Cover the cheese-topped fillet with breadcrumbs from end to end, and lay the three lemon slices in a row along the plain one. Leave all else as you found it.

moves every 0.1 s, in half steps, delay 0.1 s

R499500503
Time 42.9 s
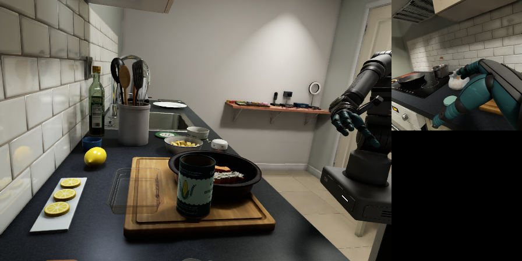C513 R598526387513544411410467471081t513490603i518589604m503590605e667478480

R494500506500504500500
R488498514502508499500
R477498526506518498500
R464498539510526499500
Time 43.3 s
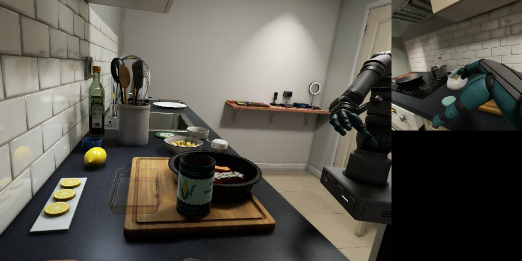C513 R596526388510544411409467473081t513490603i518589604m503590605e667478480

R455498550512534498500
R447498557514540498500
R444496562516542497500
R443498564516544497500
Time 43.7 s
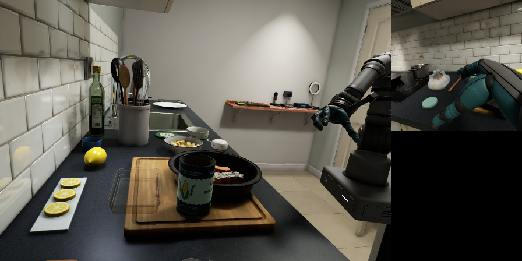C513 R588526396493550414405469490081t513490603i518589604m503590605e670479484

R443496566515544495500
R444498568517544495500
R446498568517542493500
R448498567516542491500
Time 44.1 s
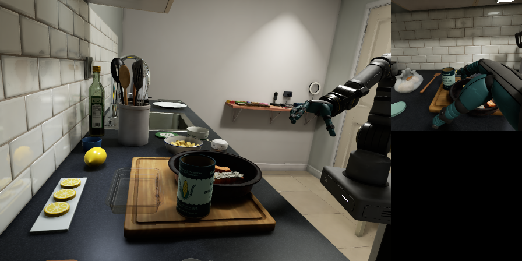C513 R578526408473559424405472511081t513490603i518589604m503590605e676479482

R450498568515542487500
R452498574516540484500
R458500578514538479500
R463500583512536473500
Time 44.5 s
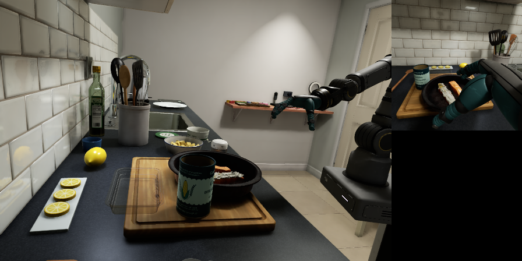C513 R570526420461568437408477531081t513490603i518589604m503590605e682479471

R471500587509532468500
R476498589503526463500
R482498588492518463500
R489496577481506466500
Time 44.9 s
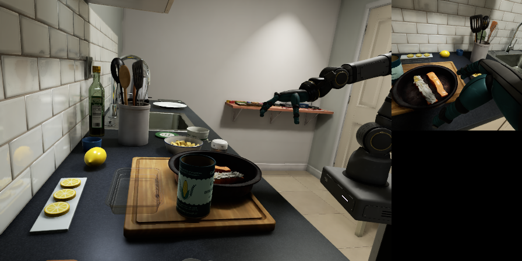C513 R565526434465577447412492547081t513490603i518589604m503590605e681480464

R493494563472494477500
R495488550466484492500
R494484540462482506500
R491480532463480516500
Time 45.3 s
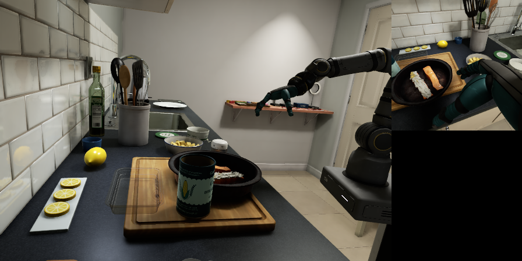C513 R564524444477571434410511543081t513490603i518589604m503590605e677478470

R490476528465482522500
R489476525468482525500
R490478520472484524500
R492480515476486522500
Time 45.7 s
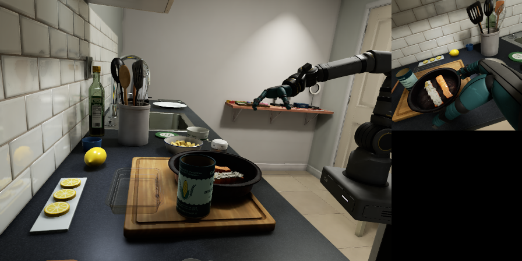C513 R563520448478553418405508531081t513490603i518589604m503590605e676478474

R493484513481490519500
R495488510485494513500
R494492508490496509500
hold
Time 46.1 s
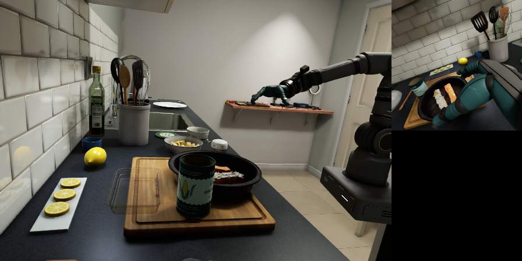C513 R562517449478542412403501525081t513490603i518589604m503590605e673478475

hold
hold
hold
B503501502
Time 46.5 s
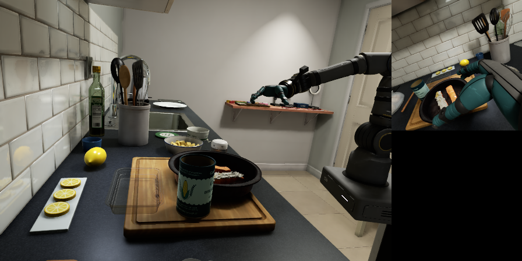C513 R562517450478540411403500524081t513490603i518589604m503590605e672478475

B510504506
B521508513
B533512519
B542515525
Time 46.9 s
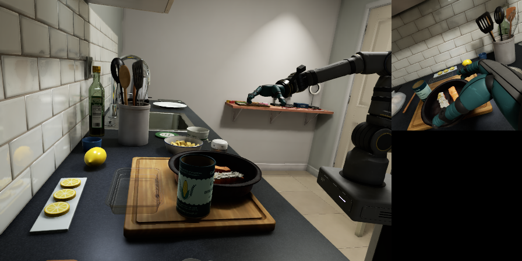C513 R557517445480540411402499522081t513490603i518589604m503590605e667478474

B550519530
B555522534
B559523536
R499500498 B561523536
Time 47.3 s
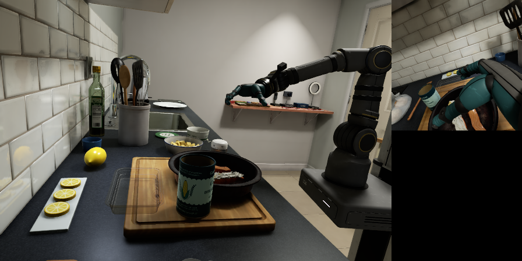C513 R537517426488540409401500512081t513490603i518589604m503590605e646478466

B560523536
B557522535
B552520532
B545517527
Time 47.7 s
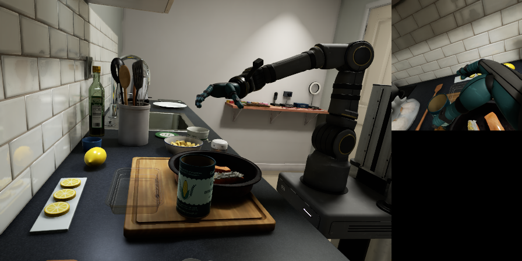C513 R516517402498540408400500502081t513490603i518589604m503590605e621478453

B536514522
B527510516
B516505509
hold
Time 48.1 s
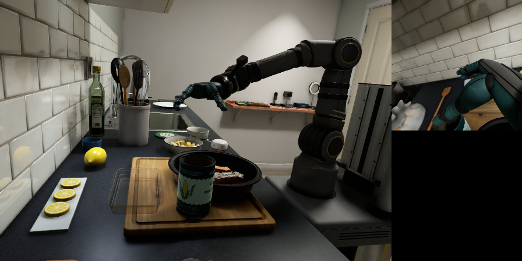C513 R506517387504540409400500496081t513490603i518589604m503590605e606478444

hold
hold
hold
hold
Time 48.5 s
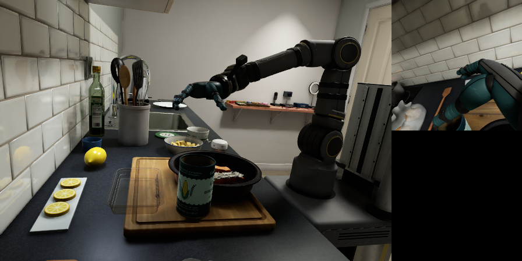C513 R506517387504540408400500496081t513490603i518589604m503590605e604478443

R498512501
R498528501
R498552501
R498570501
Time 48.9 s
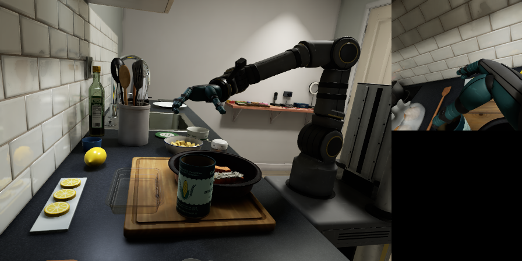C513 R506520387504540408400500496081t513490603i518589604m503590605e604478443

R498590501
R499602498
R499600498
R498590501
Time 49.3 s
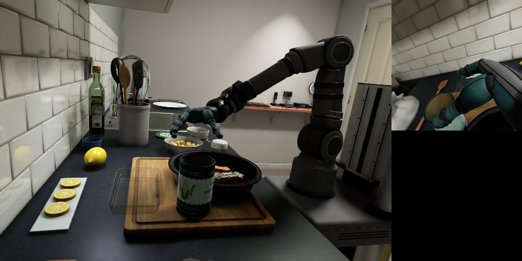C513 R506535387504540408400500495081t513490603i518589604m503590605e598478440

R498568501
R499548503
R500528500
hold
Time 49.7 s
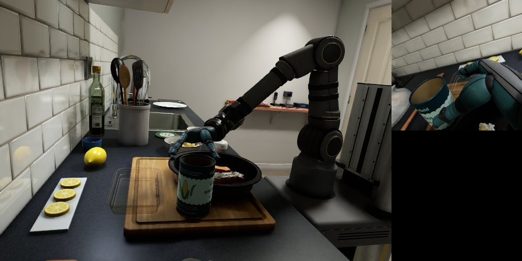C513 R506546387504540408400500496081t513490603i518589604m503590605e590479437

R500504500
hold
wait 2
R499504492
R502510479
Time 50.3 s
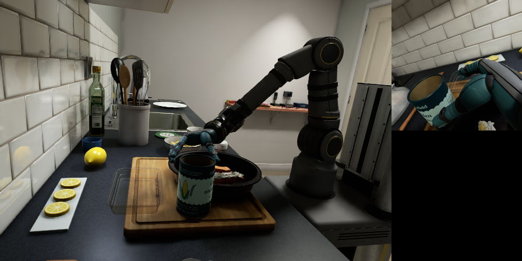C513 R506547387504540408400500496081t513490603i518589604m503590605e589479437

R502518460
R504524446499500498500
R503524444
R503522449
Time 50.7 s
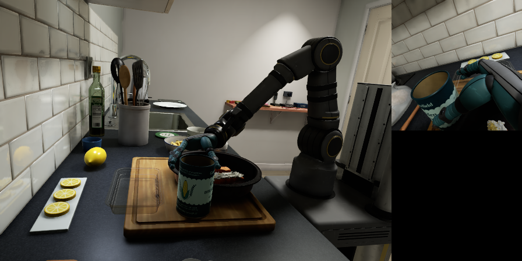C513 R506550381504540408400500496081t513490603i518589604m503590605e587480435

R502518460
R501512470
R499508484
hold
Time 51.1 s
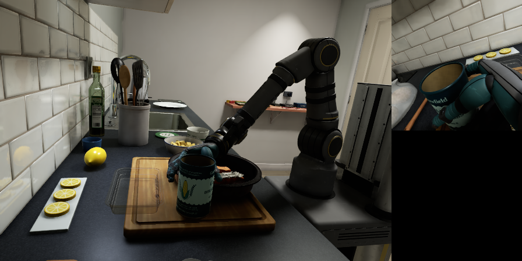C513 R507553373504540408400500496081t513490603i518589604m503590605e584481432

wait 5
R499498503
hold
hold
hold
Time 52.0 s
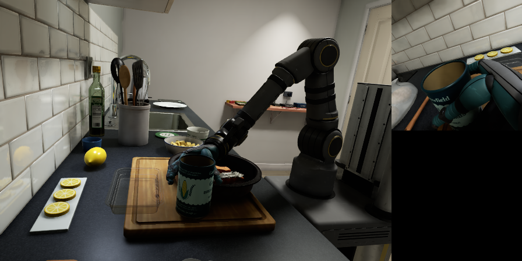C513 R507553372504540408400500496081t513490603i518589604m503590605e584481431

Rt500502501i500498501m500497500
Rt500505501i500495501m500495500
Rm500495500
Rt500506501i500495500m500495500
Rt500506500i500495500m500495500
Rt500505500i500495500m500495500
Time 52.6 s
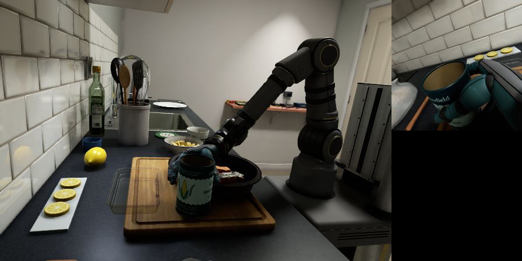C513 R507553373504540408400500496076t513495604i518583605m503584605e584481431

Rt500504500i500495500m500495500
Rt500499500i500501500m500495500
Rt500505501i500498500m500499500
Rt500511501i500495501m500499500
Rt500517501i500490501m500497500
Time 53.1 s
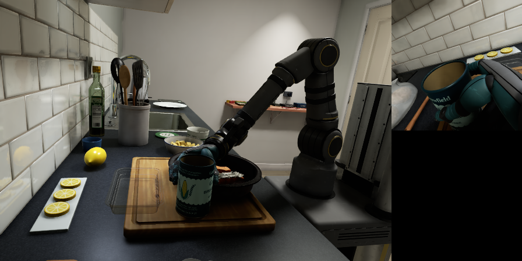C513 R507553373504540408400500496069t513498604i518579605m504580605e584481431

Rt500516501m500496500
Ri500490501m500495500
Rm500494500
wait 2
R498486501
R498470501
R498444501
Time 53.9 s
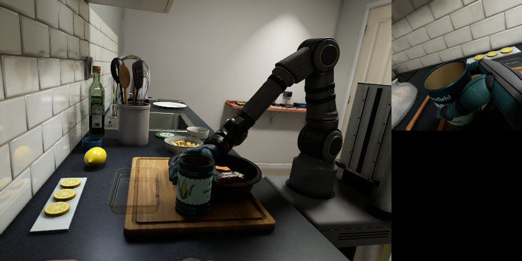C513 R507553373504540408400500496066t512500605i518579606m503580605e584481432

R501430502
R501428502
R501440502t502514500m500495500
R499462503
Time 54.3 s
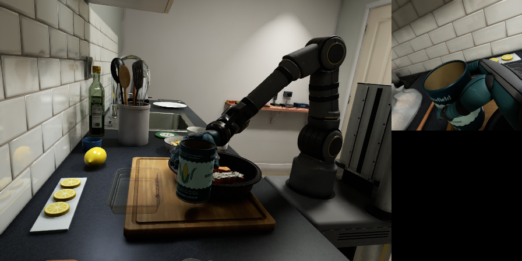C513 R507543372504540408400500496066t512500605i518579606m503580605e590479435

hold
hold
hold
hold
